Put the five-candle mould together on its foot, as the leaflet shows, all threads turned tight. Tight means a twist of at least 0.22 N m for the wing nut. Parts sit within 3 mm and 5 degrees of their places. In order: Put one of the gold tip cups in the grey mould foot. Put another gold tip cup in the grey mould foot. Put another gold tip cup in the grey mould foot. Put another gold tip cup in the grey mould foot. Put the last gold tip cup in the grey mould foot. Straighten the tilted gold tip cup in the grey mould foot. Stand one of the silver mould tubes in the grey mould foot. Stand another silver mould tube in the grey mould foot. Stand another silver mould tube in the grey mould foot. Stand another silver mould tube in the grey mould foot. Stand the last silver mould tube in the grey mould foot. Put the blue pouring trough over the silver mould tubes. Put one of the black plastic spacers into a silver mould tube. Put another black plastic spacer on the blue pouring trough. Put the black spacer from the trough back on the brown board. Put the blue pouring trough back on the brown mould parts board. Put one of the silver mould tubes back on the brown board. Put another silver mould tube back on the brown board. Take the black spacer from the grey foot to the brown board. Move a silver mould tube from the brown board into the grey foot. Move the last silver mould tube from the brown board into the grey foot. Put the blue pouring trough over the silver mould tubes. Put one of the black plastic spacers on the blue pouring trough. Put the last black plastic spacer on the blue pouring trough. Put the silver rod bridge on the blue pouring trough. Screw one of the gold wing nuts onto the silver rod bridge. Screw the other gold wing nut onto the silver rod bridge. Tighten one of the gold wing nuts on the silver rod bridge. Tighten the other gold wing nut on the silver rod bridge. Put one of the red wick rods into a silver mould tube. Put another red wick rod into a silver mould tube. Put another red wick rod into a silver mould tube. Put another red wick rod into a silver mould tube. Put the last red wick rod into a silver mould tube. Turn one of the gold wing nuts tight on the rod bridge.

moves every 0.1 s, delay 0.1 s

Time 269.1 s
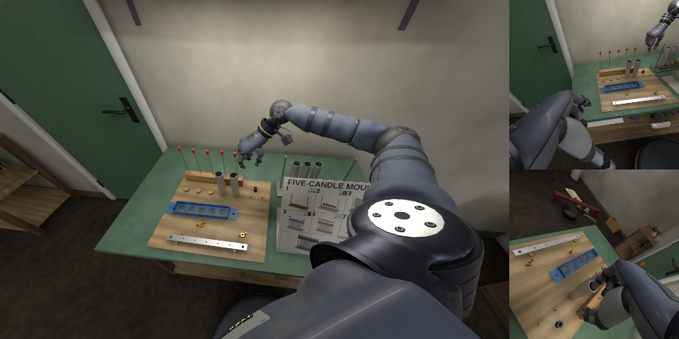C547 R499612368499600503404500471021t515521624i515572626m506544574r490540566l478539560e589566339 L379588260550587504508500400072t515512623i516395624m506457574r490460566l478461560e384583169 E465547

R554496498500486500500
R554497499501486499500
R554498500501487499500
R554500502500487500500
R554501503500487500500
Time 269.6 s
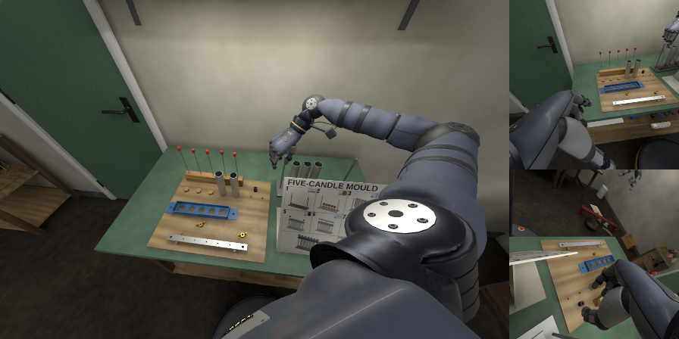C547 R528610367498600505414501449021t515521624i515572626m506543574r490540566l478539560e603557327 L379588260550587504508500400072t515512623i516395624m506457574r490460566l478461560e384583169 E465547

R554503504501487500500
R553506506501487499500
R552508507501487499500
R552511509500487499500
R551515510500487500500
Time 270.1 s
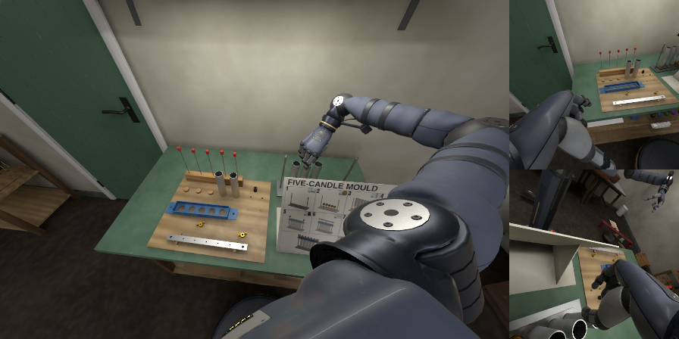C547 R556613369496600506429501429021t515521624i515572626m506543574r490540566l478539560e609550320 L379588260550587504508500400072t515512623i516395624m506457574r490460566l478461560e384583169 E465547

R549520511501487500500
R546524512501487499500
R542529512501487499500
R537535512501487499500
R531541512501487499500
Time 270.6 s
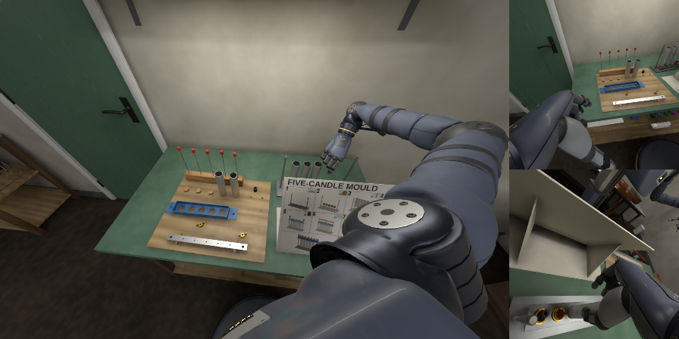C547 R581625375494600506448502415021t515521624i515572626m506543574r490540566l478539560e608553322 L379588260550587504508500400072t515512623i516395624m506457574r490460566l478461560e384583169 E465547

R524547510501487499500
R515550507502488499500e481524517
R508550504502489499500e481524513
R503542503e482522512
R501532500500498499500e486519507
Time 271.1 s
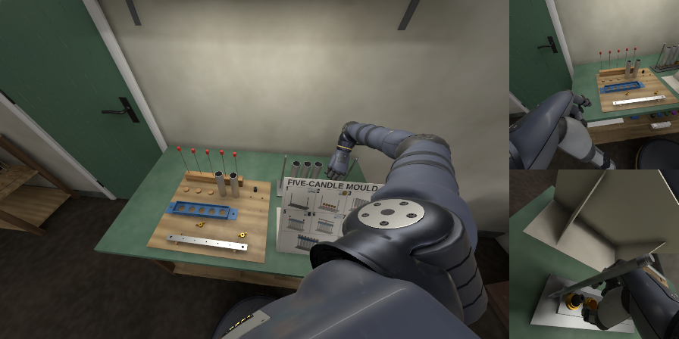C547 R590649379492600506467503406021t515521624i515572626m506543574r490540566l478539560e599566330 L379588260550587504508500400072t515512623i516395624m506457574r490460566l478461560e384583169 E465547

R500517500
hold
R500500500
hold
Rt500504500i500495500
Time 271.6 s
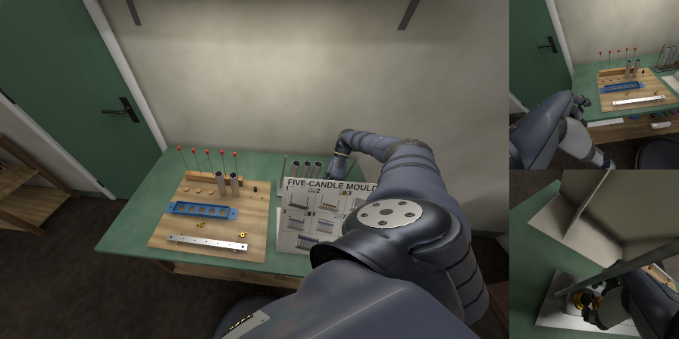C547 R590656379493600506467504406021t515521624i515572626m506543574r490540566l478539560e595571332 L379587260550587504508500400072t515512623i516395624m506457574r490460566l478461560e384583170 E465547

R499501500502500500500t500503500i500495499
R499502500504499499500t500510498i501489497m500500498r500500498l500500498
R500502499505499498500t500501500i500497500m499500500r499500500l501500500
R500502499504500499500t500507499i501493499m500500498r500500499l501500499
R500501499t500497501i500504501m500500501r500500501l500500501
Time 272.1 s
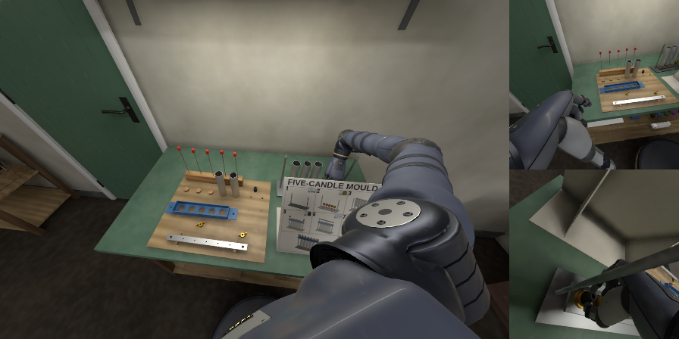C547 R590656379495599512468509406011t515528623i515565625m506543573r490540565l479539559e597569331 L379587260550587504508500400072t515512623i516395624m506457574r490460566l478461560e384583169 E465547

R499500500501500500500t500498501
Ri499505501
R500500500
Rt500505500i499498500
Rt500507500i500496500
Ri500495500
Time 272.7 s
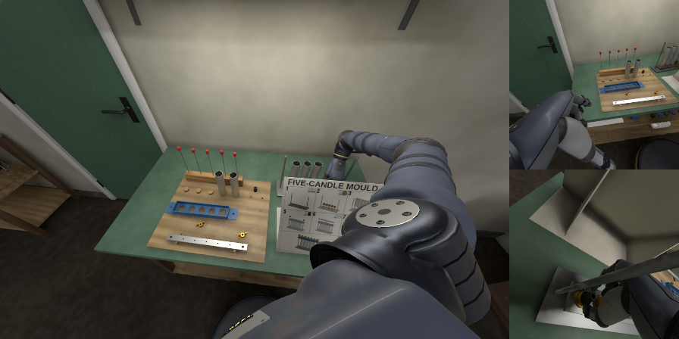C547 R590657379495599513468511406014t515527625i515568625m506543574r490540566l478539560e599568330 L379587260550587504508500400072t515512623i516395624m506457574r490460566l478461560e384583169 E465547

Rt500505500i500496500
Rt500505500i500495500
Rt500502500i501495500
Rt500503499i500496499
Rt501509497i502492497m500500498r500501498l501500498
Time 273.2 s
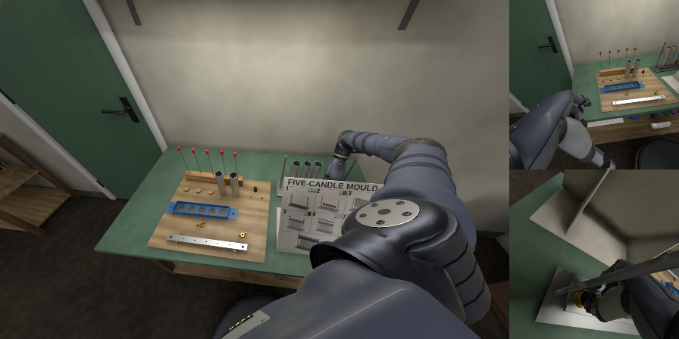C547 R590657379495599513468511406005t515533625i515563626m506543574r490540566l478539560e599568330 L379587260550587504508500400072t515512623i516395624m506457574r490460566l478461560e384583169 E465547

Rt501515495i502487495m500500497r500500497
Rl501500497
Rt502515495i502487496m500500497r500500497
R500498499t502515495m500500497r500500497l501500498
R499497499m500500497l501500498
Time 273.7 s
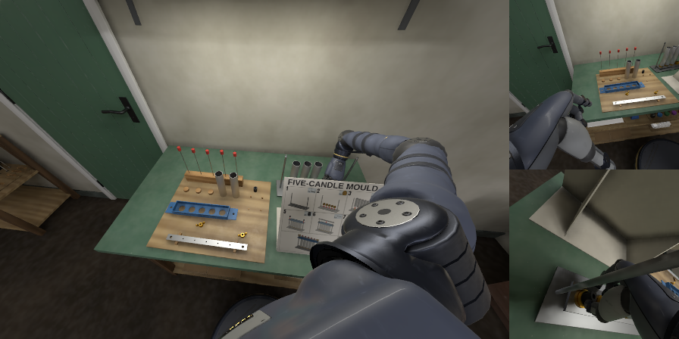C547 R590657379495599513468511406003t515534624i516561625m506544571r490540563l479539557e599568330 L379587260550587504508500400072t515512623i516395624m506457574r490460566l478461560e384583169 E465547

R499495499m500500497r500500497l500500498
R499493499
R499491499m500500497r500501497l500500498
R499490500
R500490500m500500497l500501498
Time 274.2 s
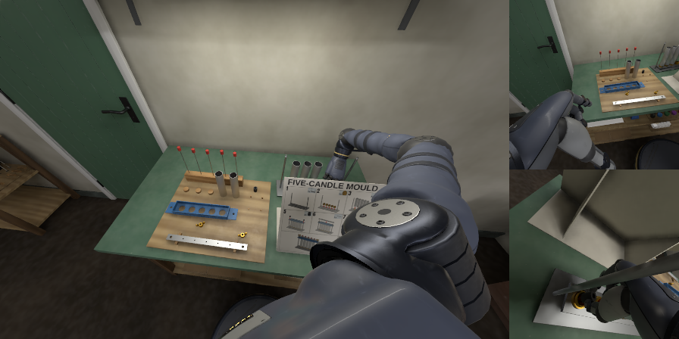C547 R590654378495599513468511406003t515535624i516561625m506544567r490540559l479540554e600566329 L379587260550587504508500400072t515512623i516395624m506457574r490460566l478461560e384583169 E465547

R500491500
R500495500m500501498r499501499
hold
Rm500501499l500501499
Rr500501499
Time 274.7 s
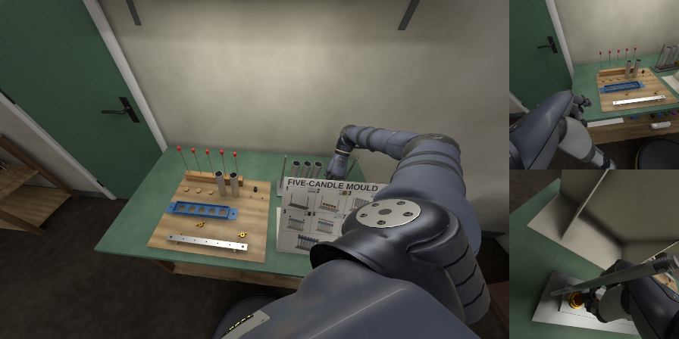C547 R590650378495599513468511406003t515535624i516561625m507545563r490542557l478541552e601564328 L379587260550587504508500400072t515512623i516395624m506457574r490460566l478461560e384583169 E465547

R500498500
R499487499500502501500
R498474499500506501500
R495461497501511502500
R490452495502515504500
R483450492502517505500
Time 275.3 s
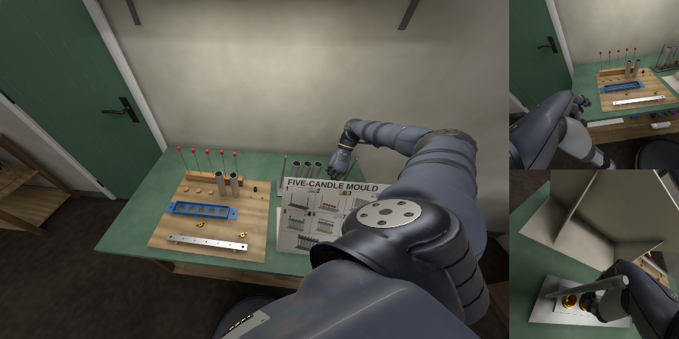C547 R588640378495599514460511409003t515535624i516561625m507545563r490542556l478541551e605558325 L379587260550587504508500400072t515512623i516395624m506457574r490460566l478461560e384583169 E465547

R476452490501517505500
R469456489501517505500
R464460490501517505500
R459466490501517505500
R455471490501517505500
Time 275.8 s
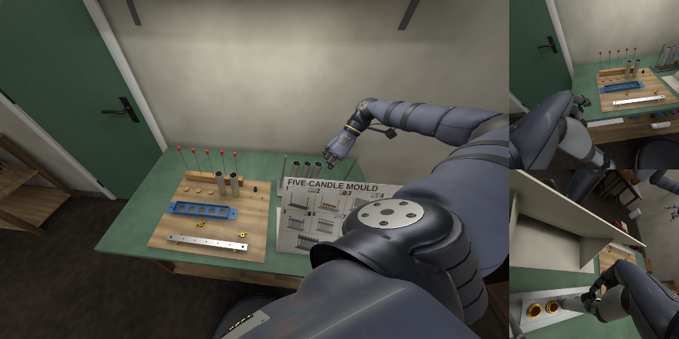C547 R575616373492598520433510426003t515535624i516561625m507545563r490542556l478541551e613543314 L379587260550587504508500400072t515512623i516395624m506457574r490460566l478461560e384583169 E465547

R451478490502517505500t503514495r500501500
R449484490502517505500
R447490491501517505500
R446496491501517505500
R445502490502517505500
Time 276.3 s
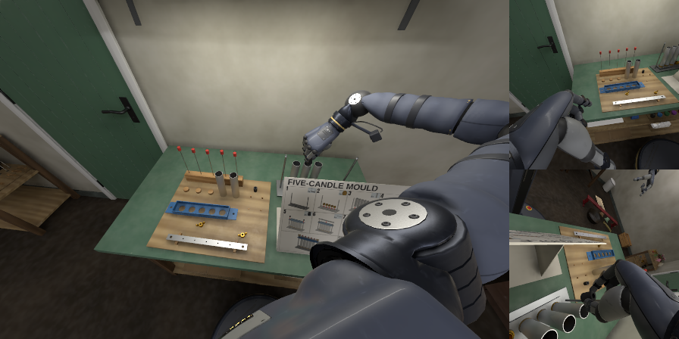C547 R549605369492597525413506451003t517535624i516561625m507545563r490543556l478541551e615538309 L379587260550587504508500400072t515512623i516395624m506457574r490460566l478461560e384583170 E465547

R446507490502518505500
R447512488502518505500
R449516486502517505500
R453520485502515505500t500513496
R458522484502514505500
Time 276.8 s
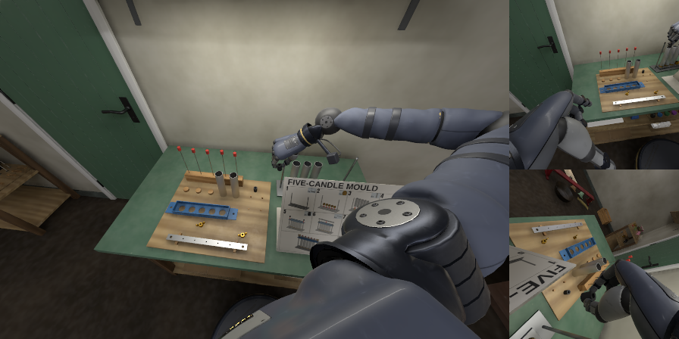C547 R521609363494595530402500481003t517535624i516561625m507545563r490543556l478541551e612543316 L379587260550587504508500400072t515512623i516395624m506457574r490460566l478461560e384583170 E465547

R463524483502514504500
R467526481502514504500
R470530480502514504500
R473536478502515504500e482541514
R477540478502517505500
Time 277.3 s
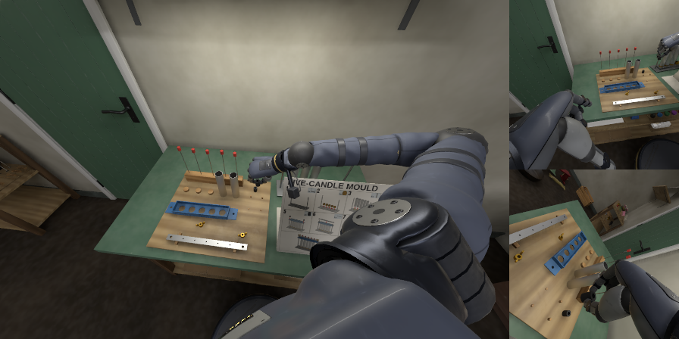C547 R502623354496594534400494507003t517535624i516561625m507545563r490543556l478541551e605560325 L379587260550587504508500400072t515512623i516395624m506457574r490460566l478461560e384583169 E465547

R481544479502517505500
R487549482502517505500
R492551487502517504500
R495550491502516504500
R498542495502512503500
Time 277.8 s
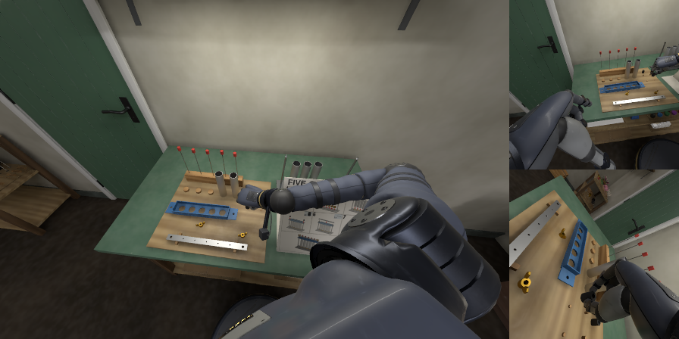C547 R493647344499593537408485537003t516535624i516561625m507545563r490543556l478541551e595587325 L379588260550587504508500400072t515512623i516395624m506457574r490460566l478461560e384583169 E465547

R500531498501507501500
R500516500
R500505500
hold
hold
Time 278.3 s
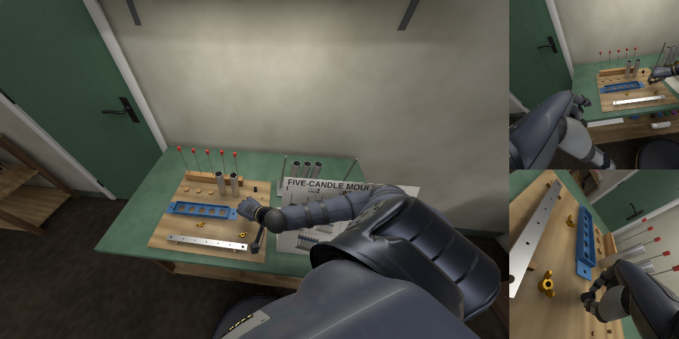C547 R493661343502592538414482547003t516535624i516561625m507545563r490543556l478541551e591599319 L379588260550587504508500400072t515512623i516395624m506457574r490460566l478461560e384583169 E465547

R500503500
R500507500
R500507500
R500504500
R500502500
